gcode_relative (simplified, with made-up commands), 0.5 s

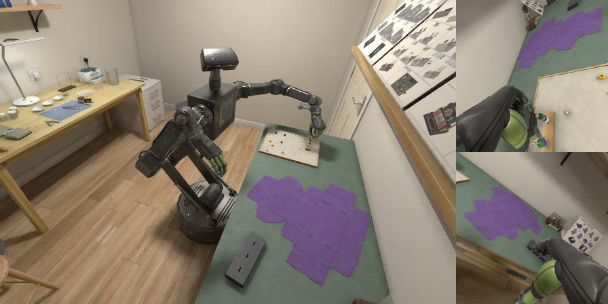R 256 -440 251, 0 0 -100, 100 0 0, 96, tips 15 -12 123, 21 106 124, 4 106 125, -13 107 122, -28 104 102. L 579 279 99, 0 0 -100, -63 78 0, 1, tips 18 -34 107, 19 -56 108, 6 -45 64, -10 -41 58, -22 -41 52. Base. Camera 588 -1036 835, -32 73 -60, 89 45 6

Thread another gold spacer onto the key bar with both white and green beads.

T2 G91 G1 X2.2 Y-2.3 Z-15.5 A0.0 B0.0 C0.0 S0.0
